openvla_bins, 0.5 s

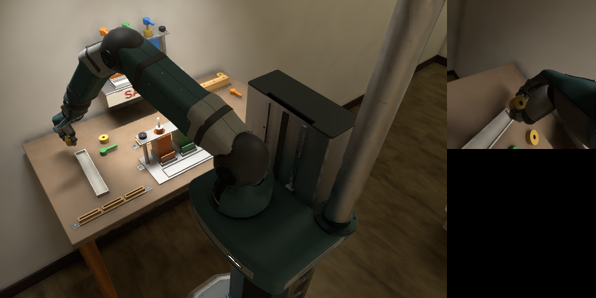R -534 -33 1193, -3 73 68, -80 -42 42, 28, tips 15 23 124, 21 66 125, 4 67 125. Base. Camera 1720, 2 -74 -67

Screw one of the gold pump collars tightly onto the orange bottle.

178 124 49 129 123 124 35 128 128 128 128 128 128 128 128 128 128 128 128
